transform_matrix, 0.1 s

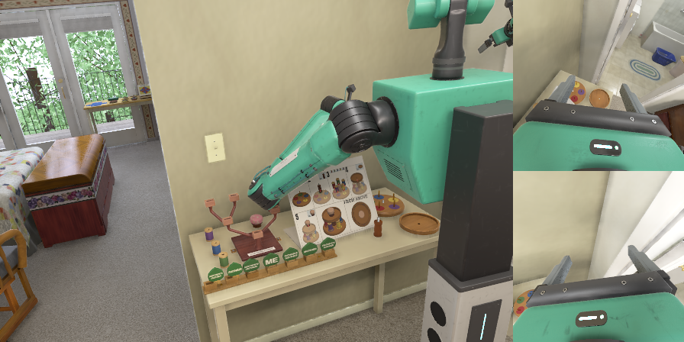R 474 -541 685, 85 -31 -43, -17 -93 33, 110. L 418 0 453, 25 -85 -47, -94 -33 9, 87. Base. Camera -795 676 849, 91 -17 -38, -21 -97 -9
right matrix: 0.503 -0.170 0.847 0.474 0.206 -0.929 -0.309 -0.541 0.839 0.330 -0.432 0.685; gripper: 0.110
left matrix: 0.234 -0.940 0.250 0.418 -0.418 -0.329 -0.847 0.000 0.878 0.094 -0.469 0.453; gripper: 0.087
base: 0.000 0.000 0.000

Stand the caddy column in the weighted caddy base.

right matrix: 0.502 -0.171 0.848 0.474 0.207 -0.928 -0.309 -0.541 0.840 0.331 -0.431 0.685
left matrix: 0.346 -0.895 0.282 0.424 -0.470 -0.426 -0.773 0.003 0.812 0.135 -0.567 0.413; gripper: 0.058
